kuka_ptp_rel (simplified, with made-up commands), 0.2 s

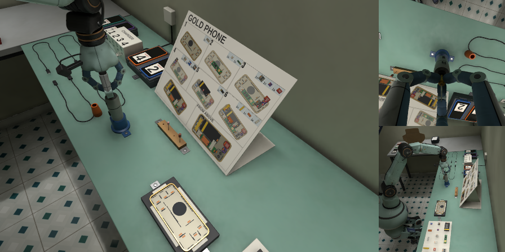R joints 0 24 82 -1 63 -38, 531 1 147, -1 -1 -100, 78 62 -1, 6, tips 0 -11 132, 9 5 131, -10 6 131. Torso joints 192. Base. Camera 123 -350 561, 64 19 -75, 29 -96 1

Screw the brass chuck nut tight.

PTP_REL {A1 -0.03, A2 -0.05, A3 0.09, A4 0.01, A5 -0.03, A6 24.02}
GRIP(0.0)
